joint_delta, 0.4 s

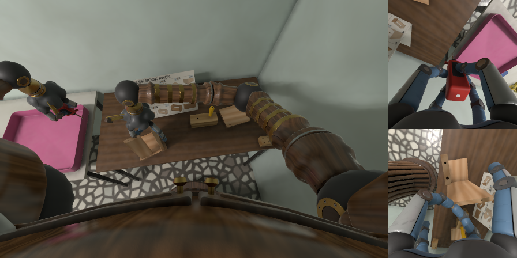R joints -2 57 -85 103 55 -95 124, 430 256 368, 3 11 -99, 91 -42 -2, 1, tips 0 -10 161, 116 0 177, 0 11 162, -116 0 177. L joints 99 84 -105 119 63 -74 22, 504 623 419, 19 17 -97, -98 8 -18, 31, tips 0 25 176, 15 -12 173, -21 -25 176, -34 13 179. Torso joints 616. Base. Camera 98 7 1078, 42 1 -91, 2 -100 0

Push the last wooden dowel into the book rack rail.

R386522520398534481514499t500519482i500500500m500470470r500500500 L499501501503500498503485t505472482i473509480m512540474r556493455 B500500500
